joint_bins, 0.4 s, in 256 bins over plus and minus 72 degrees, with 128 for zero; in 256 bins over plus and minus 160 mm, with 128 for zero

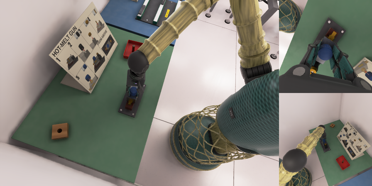R joints 141 17 33 98 -37 -59 132, 751 -92 117, 0 1 -100, 100 -4 0, 39. Torso joints 505. Camera 808 286 825, -11 -46 -88, -99 1 12

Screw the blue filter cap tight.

133 118 116 128 144 134 178 1 128
